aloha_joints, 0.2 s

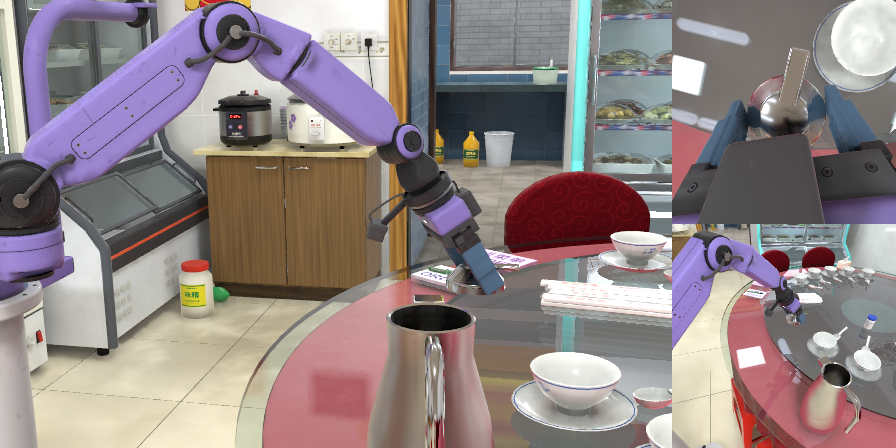R joints 25 -61 50 78 -17 22 26, 602 267 188, 48 21 -85, 41 -91 0, 80. Camera 653 -822 507, -22 95 -22, 97 22 -2
[0.435, -1.067, 0.873, 1.361, -0.292, 0.383, 0.450, 0.85]

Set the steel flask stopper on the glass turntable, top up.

[0.404, -1.048, 0.946, 1.327, -0.253, 0.335, 0.376, 0.68]
